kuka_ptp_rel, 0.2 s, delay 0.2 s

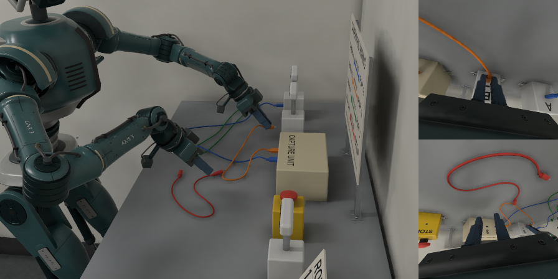R joints 59 52 -73 123 50 -59 32, 463 -113 948, 49 39 -78, -64 77 -2, 26. L joints 58 51 -71 95 41 -59 51, 595 272 902, 61 0 -79, 0 100 1, 12. Torso joints 427. Base. Camera 704 -1265 1587, -17 89 -43, 98 17 -5

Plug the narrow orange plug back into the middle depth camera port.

L: GRIP(0.0)
